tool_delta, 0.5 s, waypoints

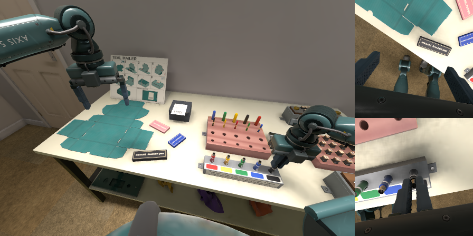R 356 426 257, 0 100 0, 98 0 -21, 9. L -226 233 357, 0 100 0, 98 0 19, 110. Base. Camera 514, 0 64 77, 100 0 0

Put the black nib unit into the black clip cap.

R501501515500500500491 B500500500
